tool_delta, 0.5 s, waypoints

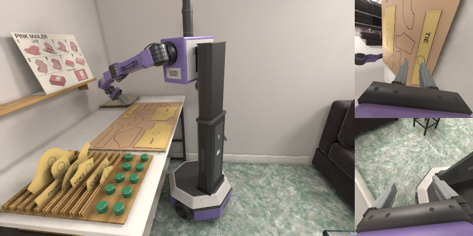R 351 820 1276, 42 75 -51, -60 -19 -78, 94. L -430 399 1252, 70 70 -10, -70 71 10, 31. Base. Camera 1286, -3 41 91, 100 7 0

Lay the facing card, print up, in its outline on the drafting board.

R500499500 L535497504499500500487 B500500500
